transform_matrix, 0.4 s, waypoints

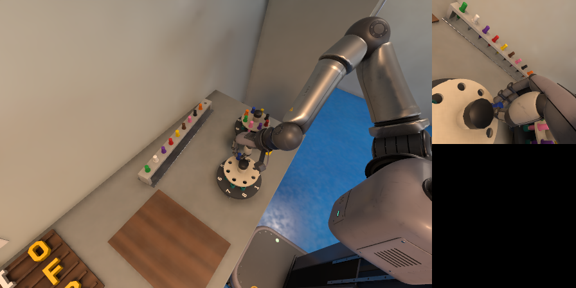R 413 -44 109, 2 0 -100, 98 -18 2, 6, tips 13 30 105, 20 48 106, 5 49 106, -8 36 48. Base. Camera 304 323 630, 30 -54 -79, -82 -57 8
matrix: 0.179 0.984 0.020 0.413 0.984 -0.179 -0.001 -0.044 0.003 0.019 -1.000 0.109; gripper: 0.006; thumb: 0.013 0.030 0.105; index: 0.020 0.048 0.106; middle: 0.005 0.049 0.106; ring: -0.008 0.036 0.048
base: 0.000 0.000 0.000

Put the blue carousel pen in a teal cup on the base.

matrix: 0.179 0.984 0.020 0.414 0.984 -0.179 0.000 -0.044 0.003 0.019 -1.000 0.116; gripper: 0.014; thumb: 0.013 0.025 0.105; index: 0.020 0.054 0.106; middle: 0.005 0.053 0.106
